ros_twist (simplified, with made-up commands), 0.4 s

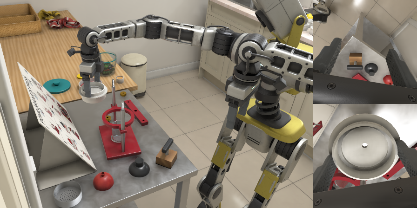R 496 -492 177, 0 0 -100, -80 -60 0, 93. L 390 80 303, 0 0 -100, 98 17 0, 72. Base. Camera 1046 414 803, -59 -59 -56, -73 69 4

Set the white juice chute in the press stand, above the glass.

right_twist: {linear: {x: 0.133, y: 0.215, z: 0.047}, angular: {x: -0.02, y: 0.00, z: -0.06}}
right_gripper: {position: 0.089}
left_twist: {linear: {x: 0.000, y: 0.000, z: 0.000}, angular: {x: 0.00, y: 0.00, z: 0.00}}
left_gripper: {position: 0.072}
cmd_vel: {linear: {x: 0.000, y: 0.000}, angular: {z: 0.000}}
